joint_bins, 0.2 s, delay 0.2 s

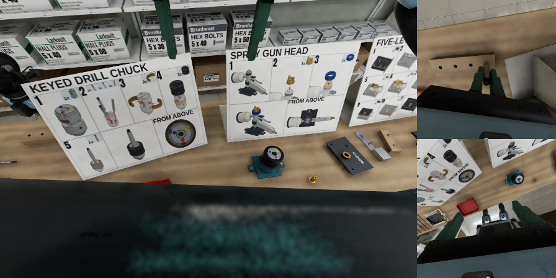R joints 118 8 -66 91 108 -115 90, 366 7 393, 0 0 -100, 0 -100 0, 110. L joints -48 119 32 81 -69 62 -3, 462 532 82, 0 0 -100, -18 -98 0, 15. Torso joints 499. Base. Camera 110 3 532, 56 2 -83, 4 -100 0

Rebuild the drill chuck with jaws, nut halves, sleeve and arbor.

128 128 128 128 128 128 128 255 126 144 135 113 140 137 126 0 128 128 128 128
